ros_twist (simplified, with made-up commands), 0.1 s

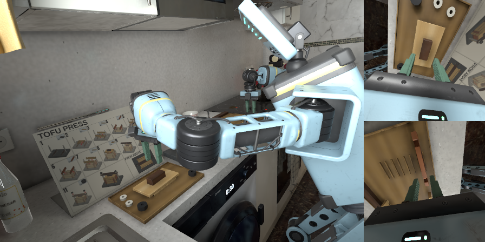R 368 -412 85, -1 1 -100, -98 20 1, 28. L 540 355 117, -1 0 -100, 99 -13 -1, 46. Base. Camera 70 908 459, 49 -82 -29, -87 -48 -11

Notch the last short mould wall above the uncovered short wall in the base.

right_twist: {linear: {x: -0.006, y: 0.013, z: -0.069}, angular: {x: 0.00, y: 0.00, z: 0.00}}
right_gripper: {position: 0.028}
left_twist: {linear: {x: 0.000, y: 0.000, z: 0.000}, angular: {x: 0.00, y: 0.00, z: 0.00}}
left_gripper: {position: 0.046}
cmd_vel: {linear: {x: 0.000, y: 0.000}, angular: {z: 0.00}}
